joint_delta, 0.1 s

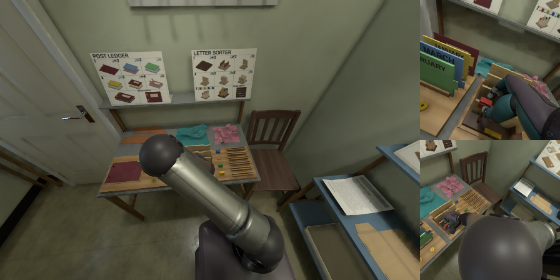R joints -56 55 -35 123 -12 -42 65, 491 219 125, 15 35 -93, 99 1 16, 11, tips 15 28 125, 15 66 126, 6 42 73, -10 41 65, -22 40 59. Torso joints 743. Base. Camera 21 149 867, 66 -6 -75, -9 -100 0

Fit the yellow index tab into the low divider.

R503448489517469525497499t500500500i500500500m500501501r500500500l501499501
